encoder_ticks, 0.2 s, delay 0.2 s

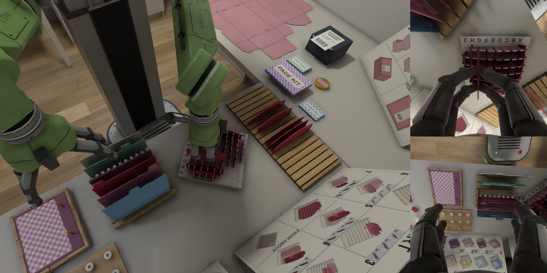R joints 19 -26 86 48 127 138 19, 453 -324 229, 0 0 -100, 0 100 0, 126, tips 18 -74 147, 18 74 147, -18 74 147, -18 -74 147. L joints -31 11 51 25 27 -101 12, 528 -53 106, 8 4 -100, -63 78 -2, 0, tips 18 5 146, 18 -7 146, -18 -6 146, -18 5 146. Torso joints 838. Base. Camera 737 -251 654, -38 35 -86, 62 78 4
2260,1752,3030,2593,3495,3623,2259,126,18,-74,147,18,74,147,-18,74,147,-18,-74,147,1692,2173,2624,2333,2356,896,2183,0,18,5,146,18,-7,146,-18,-6,146,-18,5,146,838,0,0,2048

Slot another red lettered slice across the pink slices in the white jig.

2260,1752,3030,2592,3495,3623,2259,126,18,-74,147,18,74,147,-18,74,147,-18,-74,147,1693,2183,2602,2329,2346,919,2173,0,18,-26,125,18,36,110,-18,37,110,-18,-37,111,838,0,0,2048
